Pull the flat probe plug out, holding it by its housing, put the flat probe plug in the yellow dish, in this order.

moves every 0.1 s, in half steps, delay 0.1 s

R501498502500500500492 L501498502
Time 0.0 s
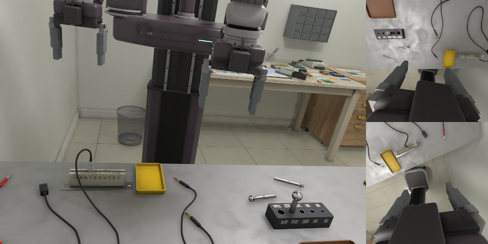C524 R443545423500600499400500505094e450426455 L530553390500600501400500504094e540441434

R503500501498500501500
R503504498494500502491
R506510491487498502500
R509516484481496503492
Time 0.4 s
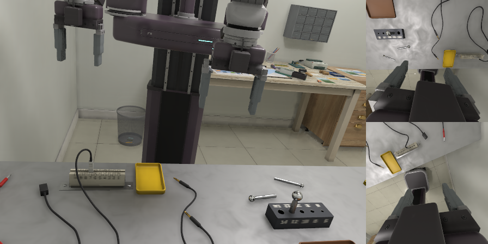C524 R444546422499600495400499504077e450426455 L530553389500600501400500504094e540441434

R513524477474494505500
R517530472467494505492
R518536469464494504500
R518538466464494504492
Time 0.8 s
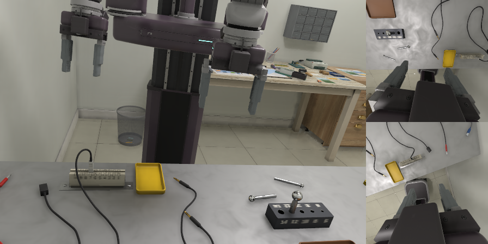C524 R446551417497597477400497501061e451429452 L530553390500600501400500504094e540441434

R520542465463492503500
R522546464464492500491
R522550461464492500500
R522556461466490499492
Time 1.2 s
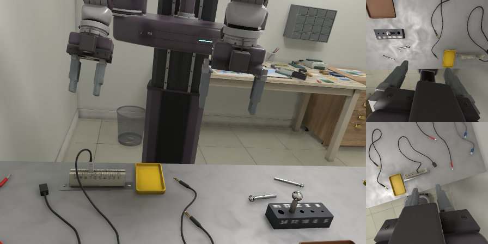C524 R451561409497588453400495497044e452439442 L530553389500600501400500504094e540441434

R522562461466490496500
R525568462465490494500
R523572463468490495500
R521576467474488493500
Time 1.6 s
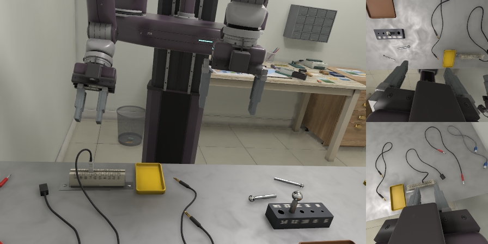C524 R455575400503575434401496491036e453461429 L530553389500600501400500504094e540441434

R518572473480490492500
R514562481486492493500
R509546489491494494500
R505528497495496496500
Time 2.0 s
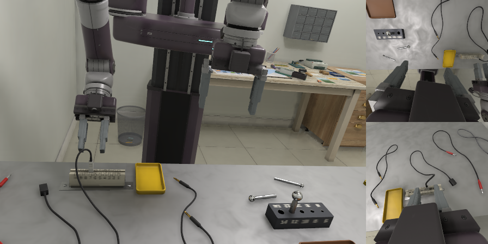C524 R459591394511565425401499484036e451486423 L530553389500600501400500504094e540441434

R503514501
hold
R501500502
hold
hold
